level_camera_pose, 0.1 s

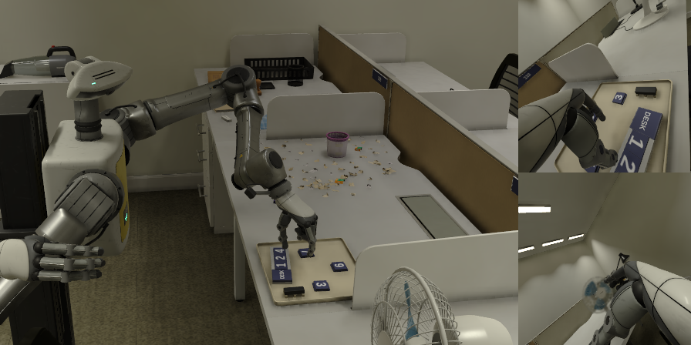R -286 565 1010, 91 18 38, 42 -31 -85, 104, tips 9 -10 133, 25 112 135, 7 113 135, -11 113 131. L 106 860 1562, 0 100 0, -86 -1 51, 38, tips 13 -14 134, 16 -88 136, 7 -47 80, -11 -44 72. Base. Camera 920, 0 38 92, 100 -1 0
R429641502591518538542469415104t500500500i500500500m500500500r500500500 L527715640500600500414499551038t500500500i500500500m500500500r500500500 B500500500

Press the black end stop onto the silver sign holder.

L526715640500600499403500524038m499500500
